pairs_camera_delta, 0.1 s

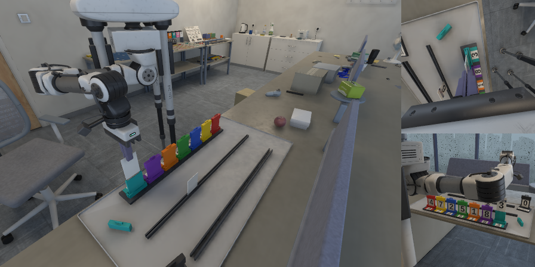R -225 70 571, -2 82 57, -79 -36 50, 1. Base. Camera 567, 2 -83 -56

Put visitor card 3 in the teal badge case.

position x=+0 y=+7 z=+5 rotation rx=+0.1 ry=-0.3 rz=-0.3 grip=-1 | base forward=+0 left=+0 turn_left=+0.0
